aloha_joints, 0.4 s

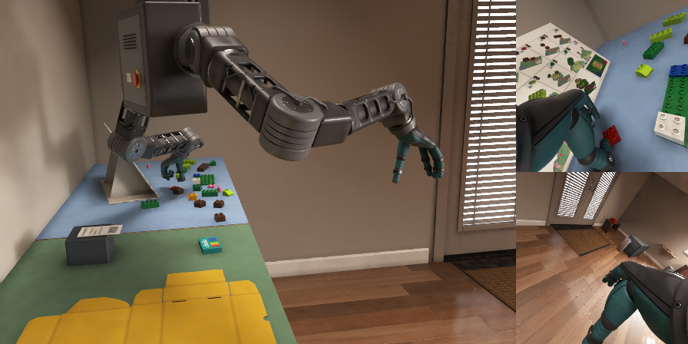R joints 0 65 -6 114 48 -61 28, 506 -407 1020, 0 0 -100, 100 0 0, 96, tips 15 -12 123, 21 106 124, 4 106 125, -13 107 122. L joints -21 16 37 97 -13 -88 91, 191 655 812, -1 2 -100, 55 -84 -2, 26, tips 17 -18 106, 16 -76 107, 6 -44 74, -10 -40 66. Torso joints 547. Base. Camera -384 -1328 1334, 43 87 -23, 89 -45 -3
[-0.370, 0.271, 0.650, 1.685, -0.234, -1.543, 1.591, 0.27, 0.017, -0.018, 0.106, 0.016, -0.076, 0.107, 0.006, -0.044, 0.074, -0.010, -0.040, 0.066, -0.006, 1.132, -0.104, 1.991, 0.840, -1.069, 0.485, 1.00, 0.015, -0.012, 0.123, 0.021, 0.106, 0.124, 0.004, 0.106, 0.125, -0.013, 0.107, 0.122, 0.547, 0.000, 0.000, 0.000]

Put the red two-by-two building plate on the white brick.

[-0.352, 0.269, 0.637, 1.636, -0.247, -1.517, 1.606, 0.28, 0.016, -0.018, 0.107, 0.016, -0.076, 0.107, 0.006, -0.043, 0.074, -0.010, -0.040, 0.066, -0.006, 1.132, -0.104, 1.990, 0.840, -1.069, 0.485, 1.00, 0.015, -0.012, 0.123, 0.021, 0.106, 0.124, 0.004, 0.106, 0.125, -0.013, 0.107, 0.122, 0.547, 0.000, 0.000, 0.000]
